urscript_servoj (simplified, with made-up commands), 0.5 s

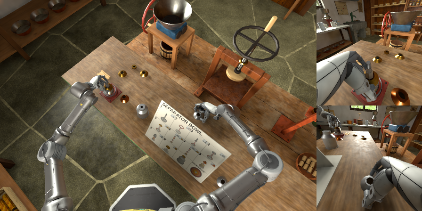R joints 59 81 -74 88 135 -38 -17, 630 -407 5, -19 46 -87, 93 36 -2, 32, tips 14 17 122, 17 82 124, 7 47 80, -11 43 72. L joints 57 36 -39 78 53 -59 56, 835 155 82, 3 -50 -87, -100 -9 2, 31, tips 14 -18 125, 16 -82 125, 7 -49 67, -11 -46 60. Torso joints 625. Base. Camera 198 -124 1155, 41 -3 -91, -7 -100 0
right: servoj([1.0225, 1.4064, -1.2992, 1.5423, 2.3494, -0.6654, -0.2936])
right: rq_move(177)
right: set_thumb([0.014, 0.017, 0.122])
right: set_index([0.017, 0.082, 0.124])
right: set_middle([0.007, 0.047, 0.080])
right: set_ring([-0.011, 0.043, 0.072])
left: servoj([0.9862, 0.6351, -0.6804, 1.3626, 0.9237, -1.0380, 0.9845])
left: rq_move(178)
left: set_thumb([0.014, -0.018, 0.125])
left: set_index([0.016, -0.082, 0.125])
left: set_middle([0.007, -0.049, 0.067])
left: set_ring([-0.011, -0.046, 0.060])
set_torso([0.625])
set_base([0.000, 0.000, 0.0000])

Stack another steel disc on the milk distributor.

right: servoj([1.1054, 1.4514, -1.3280, 1.6057, 2.3189, -0.6740, -0.1971])
right: rq_move(217)
right: set_thumb([0.016, 0.047, 0.116])
right: set_index([0.021, 0.056, 0.114])
right: set_middle([0.007, 0.047, 0.074])
right: set_ring([-0.011, 0.043, 0.066])
left: servoj([0.9913, 0.6474, -0.6734, 1.3741, 0.9342, -1.0500, 0.9838])
left: rq_move(154)
left: set_thumb([0.013, -0.012, 0.130])
left: set_index([0.016, -0.091, 0.132])
left: set_middle([0.007, -0.046, 0.076])
left: set_ring([-0.011, -0.044, 0.068])
set_torso([0.626])
set_base([0.000, 0.000, 0.0002])
